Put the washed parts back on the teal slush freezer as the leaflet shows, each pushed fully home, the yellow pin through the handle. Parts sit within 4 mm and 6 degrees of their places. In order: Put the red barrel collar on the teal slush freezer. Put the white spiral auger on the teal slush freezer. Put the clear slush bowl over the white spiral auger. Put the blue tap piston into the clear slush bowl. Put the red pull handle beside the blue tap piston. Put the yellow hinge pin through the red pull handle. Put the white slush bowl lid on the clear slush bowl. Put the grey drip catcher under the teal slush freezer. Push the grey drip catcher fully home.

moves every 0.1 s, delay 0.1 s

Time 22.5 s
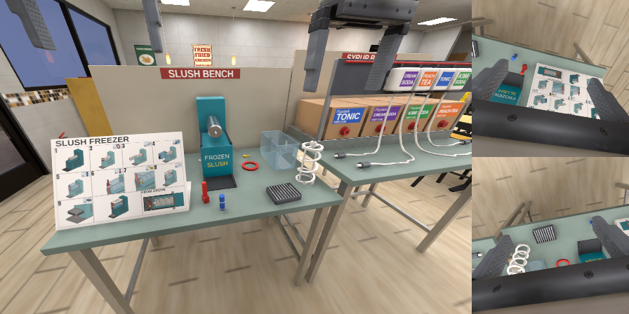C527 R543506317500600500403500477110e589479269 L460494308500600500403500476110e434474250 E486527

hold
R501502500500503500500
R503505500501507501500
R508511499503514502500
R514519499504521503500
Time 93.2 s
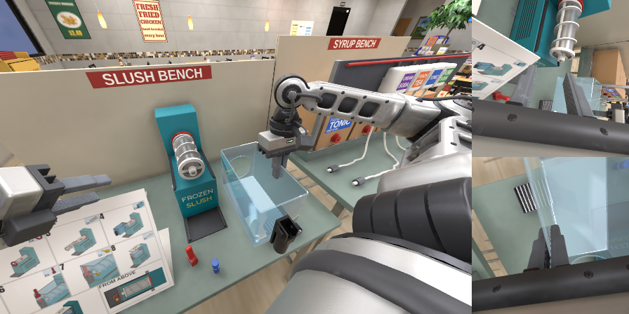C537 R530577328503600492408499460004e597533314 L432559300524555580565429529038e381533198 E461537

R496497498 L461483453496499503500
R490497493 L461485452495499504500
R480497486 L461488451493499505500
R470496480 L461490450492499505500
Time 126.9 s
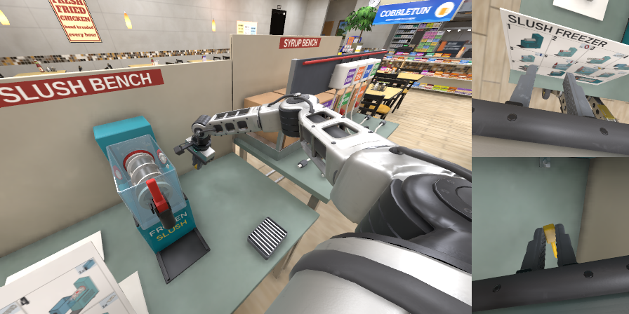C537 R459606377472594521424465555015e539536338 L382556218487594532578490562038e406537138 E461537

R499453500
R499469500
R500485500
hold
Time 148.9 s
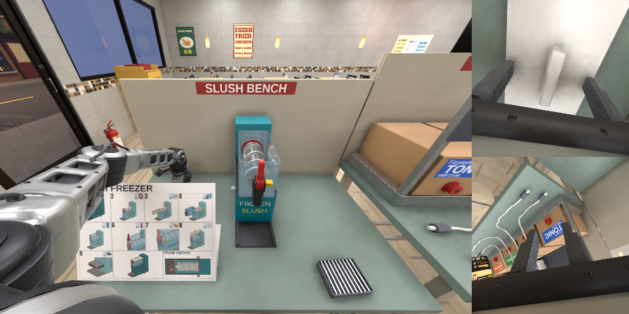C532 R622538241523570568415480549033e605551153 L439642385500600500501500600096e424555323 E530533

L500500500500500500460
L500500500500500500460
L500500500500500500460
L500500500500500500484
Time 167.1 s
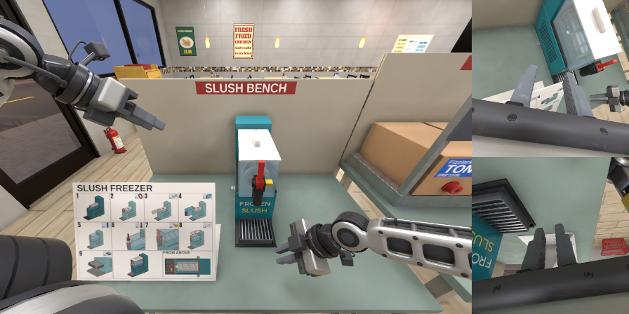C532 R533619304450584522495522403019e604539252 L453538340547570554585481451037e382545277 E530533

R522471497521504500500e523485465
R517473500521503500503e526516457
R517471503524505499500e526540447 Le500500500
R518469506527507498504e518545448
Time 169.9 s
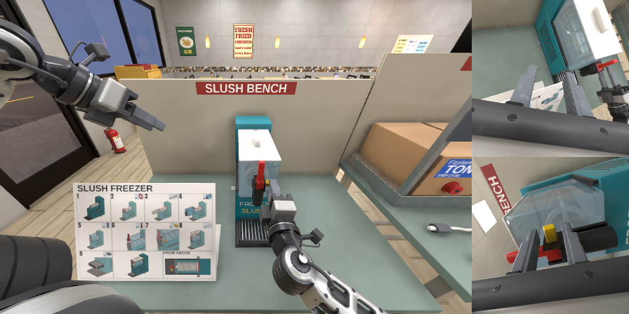C532 R527582337501499600496600501032e583593237 L453538340547570554585481451037e382545277 E530533

R499500509
R499500506
hold
hold
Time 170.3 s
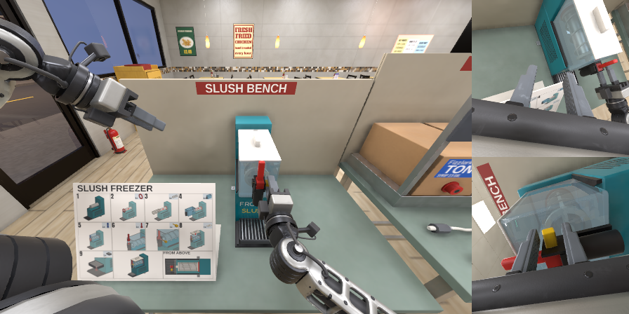C532 R526583340501500600496600500032e581592240 L453538340547570554585481451037e382545277 E530533

R500500500500500500468
R500500500
hold
hold
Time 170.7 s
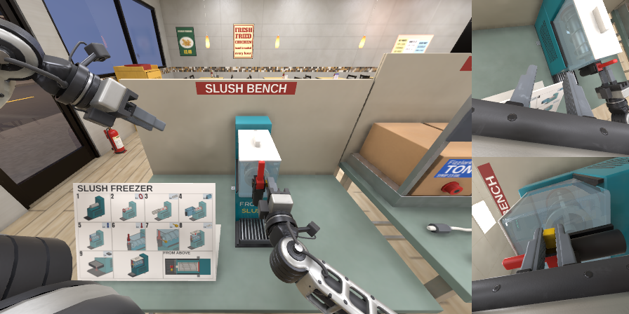C532 R526582341501500600496600500015e581592240 L453538340547570554585481451037e382545277 E530533

hold
hold
R500502500500500500515
hold
hold
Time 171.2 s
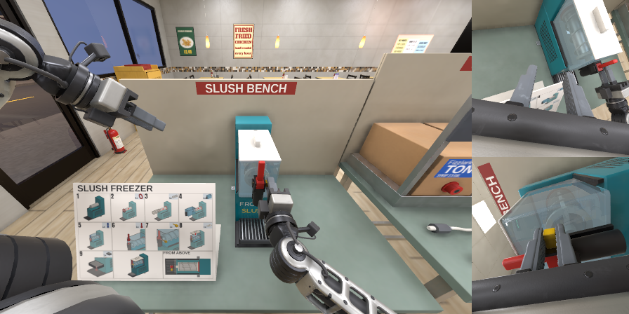C532 R526582340501499600496600501029e581592240 L453538340547570554585481451037e382545277 E530533

hold
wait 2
R501500496
R502500490
R503500482
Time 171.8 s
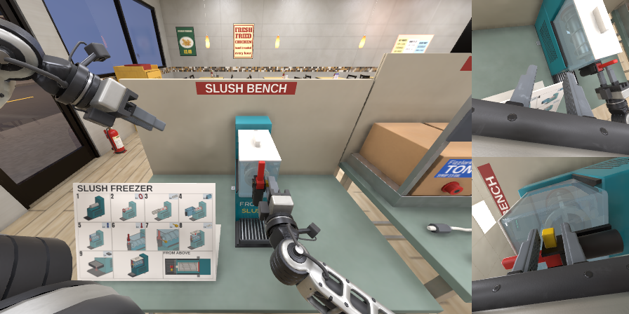C532 R527582339501500600496600501030e581592239 L453538340547570554585481451037e382545277 E530533

R506499476500500500538
R515499471e521499479
R525497468500500500540
R533496470500500500537
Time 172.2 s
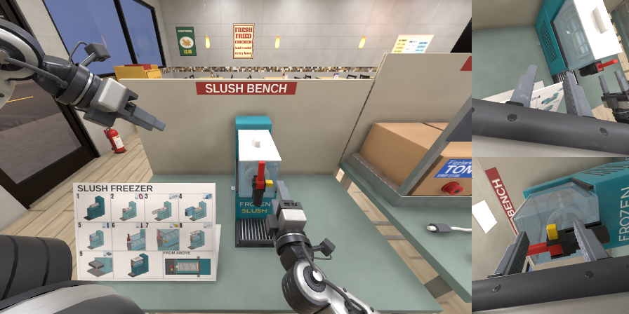C532 R531582328501500600496600500072e587593232 L453538340547570554585481451037e382545277 E530533

R537496474500500500538
R540496479
R539496482
R531498486e522483475
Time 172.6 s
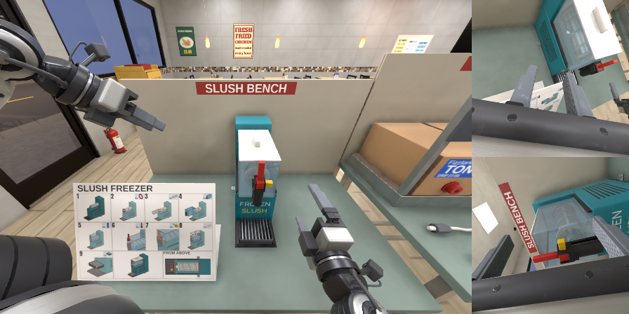C532 R547580317501500600496600500110e600588218 L453538340547570554585481451037e382545277 E530533

R520499491
R510500497
hold
hold
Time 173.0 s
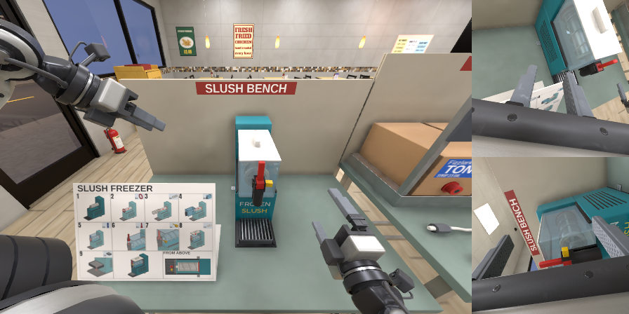C532 R555580314501500600496600500110e607583210 L453538340547570554585481451037e382545277 E530533

R500500500
hold
hold
hold
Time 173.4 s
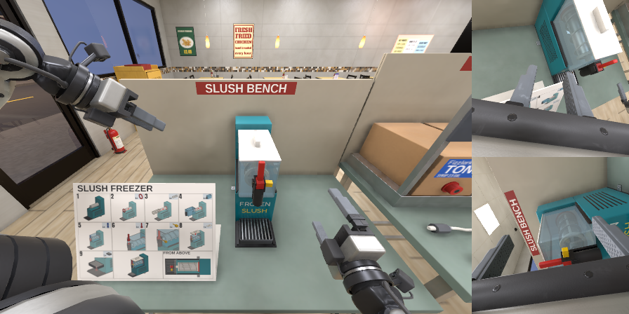C532 R555580314501500600496600500110e607583210 L453538340547570554585481451037e382545277 E530533

hold
hold
hold
hold
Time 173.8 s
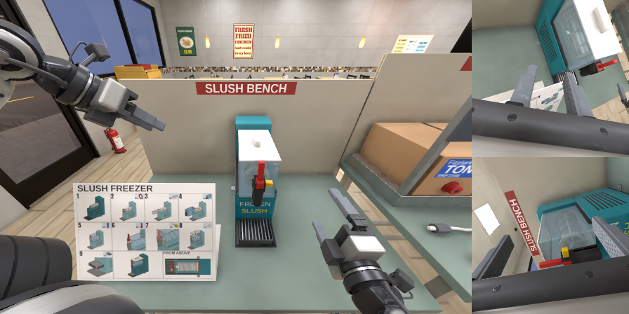C532 R555580314501500600496600500110e607583210 L453538340547570554585481451037e382545277 E530533

done
